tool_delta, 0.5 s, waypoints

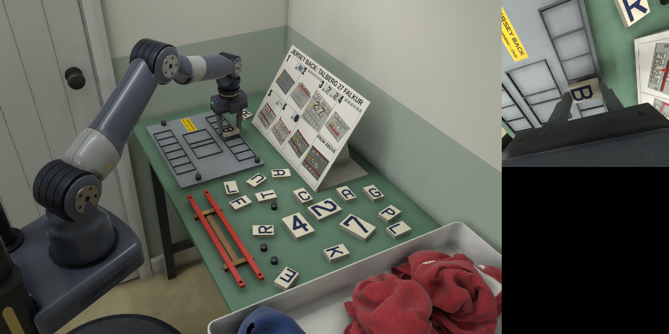R -70 875 1347, -1 100 0, 90 0 45, 55. Base. Camera 925, 0 61 79, 100 0 0

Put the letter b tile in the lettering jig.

R501499515500500500490
